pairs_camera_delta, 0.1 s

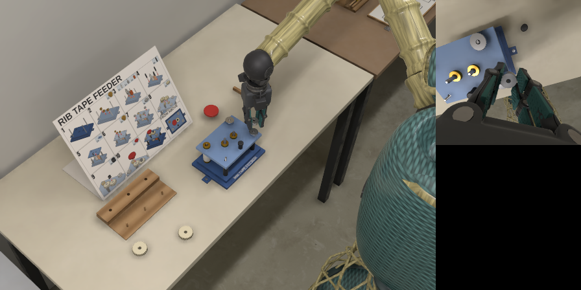R 113 -81 1787, 0 62 78, 97 -20 16, 24. Base. Camera 1486, 0 -63 -78

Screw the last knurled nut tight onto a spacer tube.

position x=-29 y=+25 z=-33 rotation rx=-0.2 ry=-5.2 rz=-6.1 grip=-10 | base forward=+0 left=+0 turn_left=+0.0
